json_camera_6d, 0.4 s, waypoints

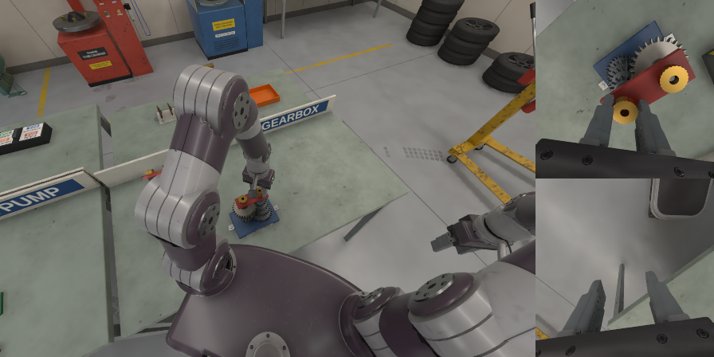R 493 187 571, 1 55 83, -99 -8 6, 54. L -30 46 758, 0 55 84, -94 -28 18, 30. Base. Camera 1689, 0 -55 -83
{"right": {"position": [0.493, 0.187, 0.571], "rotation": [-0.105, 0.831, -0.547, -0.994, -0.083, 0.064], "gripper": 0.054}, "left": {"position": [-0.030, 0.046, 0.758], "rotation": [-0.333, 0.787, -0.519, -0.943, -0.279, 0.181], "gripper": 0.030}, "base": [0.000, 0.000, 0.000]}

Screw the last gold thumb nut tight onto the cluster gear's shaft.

{"right": {"position": [0.493, 0.186, 0.571], "rotation": [-0.105, 0.831, -0.547, -0.994, -0.083, 0.064], "gripper": 0.054}, "left": {"position": [-0.029, 0.044, 0.756], "rotation": [-0.333, 0.788, -0.519, -0.943, -0.281, 0.178], "gripper": 0.000}, "base": [0.000, 0.000, 0.000]}
